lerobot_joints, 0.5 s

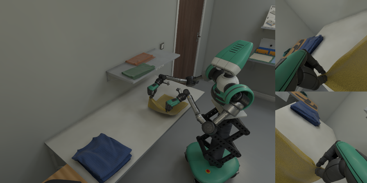R joints 43 35 -22 90 60 -62 -18, 625 -195 146, 22 16 -96, 78 57 27, 0, tips 14 33 124, 17 48 125, 6 45 63, -10 43 56, -22 42 51. L joints 46 15 -55 113 -10 -104 64, 509 26 151, 28 8 -96, -92 -25 -29, 0, tips 15 -36 125, 17 -50 125, 6 -45 63, -10 -43 56, -22 -42 51. Torso joints 261. Base. Camera 788 1333 1170, -2 -85 -53, -100 4 -2
{"right_j1.pos": 42.6, "right_j2.pos": 35.2, "right_j3.pos": -21.9, "right_j4.pos": 90.3, "right_j5.pos": 59.5, "right_j6.pos": -61.6, "right_j7.pos": -17.5, "right_grip.pos": 0, "right_thumb_x.pos": 13.7, "right_thumb_y.pos": 32.5, "right_thumb_z.pos": 124.5, "right_index_x.pos": 17.3, "right_index_y.pos": 48.3, "right_index_z.pos": 124.7, "right_middle_x.pos": 6.4, "right_middle_y.pos": 44.8, "right_middle_z.pos": 62.5, "right_ring_x.pos": -10.0, "right_ring_y.pos": 43.0, "right_ring_z.pos": 56.0, "right_little_x.pos": -21.6, "right_little_y.pos": 41.6, "right_little_z.pos": 51.0, "left_j1.pos": 45.7, "left_j2.pos": 15.1, "left_j3.pos": -55.3, "left_j4.pos": 113.5, "left_j5.pos": -9.8, "left_j6.pos": -103.9, "left_j7.pos": 64.4, "left_grip.pos": 0, "left_thumb_x.pos": 15.1, "left_thumb_y.pos": -35.5, "left_thumb_z.pos": 124.5, "left_index_x.pos": 17.1, "left_index_y.pos": -50.4, "left_index_z.pos": 125.4, "left_middle_x.pos": 6.5, "left_middle_y.pos": -45.0, "left_middle_z.pos": 62.9, "left_ring_x.pos": -10.0, "left_ring_y.pos": -43.2, "left_ring_z.pos": 55.7, "left_little_x.pos": -22.1, "left_little_y.pos": -42.1, "left_little_z.pos": 50.8, "t1.pos": 260.7, "forward.pos": 0.0, "left.pos": 0.0, "turn_left.pos": 0.0}

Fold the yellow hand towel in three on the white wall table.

{"right_j1.pos": 41.6, "right_j2.pos": 35.9, "right_j3.pos": -20.9, "right_j4.pos": 93.5, "right_j5.pos": 59.2, "right_j6.pos": -61.4, "right_j7.pos": -15.4, "right_grip.pos": 0, "right_thumb_x.pos": 18.0, "right_thumb_y.pos": 59.2, "right_thumb_z.pos": 114.1, "right_index_x.pos": 22.4, "right_index_y.pos": 22.5, "right_index_z.pos": 111.1, "right_middle_x.pos": 6.4, "right_middle_y.pos": 44.8, "right_middle_z.pos": 62.4, "right_ring_x.pos": -10.2, "right_ring_y.pos": 43.3, "right_ring_z.pos": 55.7, "right_little_x.pos": -21.1, "right_little_y.pos": 41.1, "right_little_z.pos": 51.6, "left_j1.pos": 45.8, "left_j2.pos": 16.2, "left_j3.pos": -54.1, "left_j4.pos": 114.9, "left_j5.pos": -9.4, "left_j6.pos": -104.4, "left_j7.pos": 63.7, "left_grip.pos": 0, "left_thumb_x.pos": 17.7, "left_thumb_y.pos": -61.7, "left_thumb_z.pos": 113.5, "left_index_x.pos": 22.1, "left_index_y.pos": -23.6, "left_index_z.pos": 111.1, "left_middle_x.pos": 6.5, "left_middle_y.pos": -44.7, "left_middle_z.pos": 63.1, "left_ring_x.pos": -10.2, "left_ring_y.pos": -43.4, "left_ring_z.pos": 55.7, "left_little_x.pos": -21.7, "left_little_y.pos": -42.1, "left_little_z.pos": 50.7, "t1.pos": 260.7, "forward.pos": 0.1, "left.pos": 0.1, "turn_left.pos": 0.0}
